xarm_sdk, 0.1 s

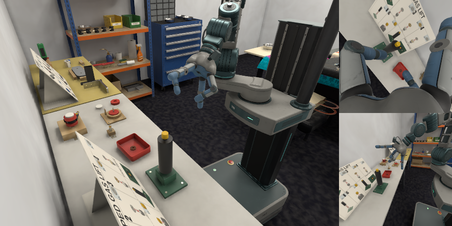R 519 87 1082, 65 27 -71, 38 -92 0, 60, tips 0 -40 142, 124 0 138, 0 39 142, -124 0 138. Base. Camera 851 593 1403, -40 -75 -54, -88 47 0
arm.set_servo_cartesian([518.8, 87.1, 1082.0, -179.9, -45.0, 22.4])
arm.set_gripper_position(319)
arm.move_thumb(0.0, -39.7, 142.3)
arm.move_index(123.8, 0.0, 138.4)
arm.move_middle(0.0, 39.5, 142.4)
arm.move_ring(-124.3, 0.0, 137.9)
base.move(0.0, 0.0, 0.0)

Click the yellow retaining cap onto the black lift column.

finish()
